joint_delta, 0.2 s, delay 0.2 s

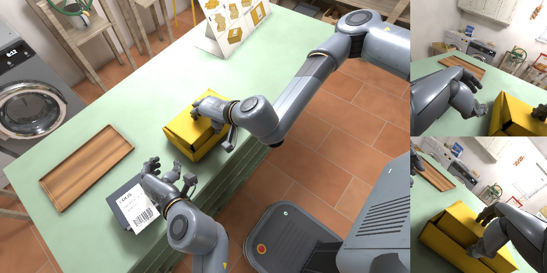R joints 70 43 -83 120 20 -85 96, 553 18 104, 26 -3 -96, 96 4 26, 61, tips 18 8 124, 27 85 124, 6 85 125, -15 78 121. L joints -1 73 -27 135 2 -44 136, 539 199 129, 49 -65 -58, -80 -61 1, 38, tips 17 -19 124, 26 -74 125, 6 -74 125, -15 -75 120. Torso joints 647. Base. Camera 289 252 646, 38 -31 -87, -74 -67 -8

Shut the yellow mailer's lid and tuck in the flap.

R486495513496569511481477t499512499i500494500m500495499r500500500 L504500498498503500499501t500500500i500499500r500500500 B500500500
